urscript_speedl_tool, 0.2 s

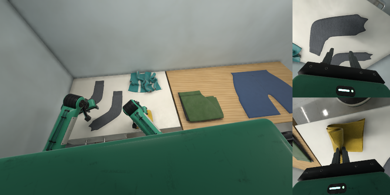R -20 729 303, 30 94 18, -94 32 -10, 8. L -366 676 324, -2 97 26, -93 7 -36, 50. Base. Camera 1610, 0 85 53, 100 0 0

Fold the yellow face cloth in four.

speedl(in_tool([0.011, 0.122, 0.050, 0.22, -0.01, 0.02]), a=5) # right
rq_move(239) # right
speedl(in_tool([0.000, 0.000, 0.000, 0.00, 0.00, 0.00]), a=5) # left
rq_move(138) # left
set_base([0.000, 0.000, 0.00])
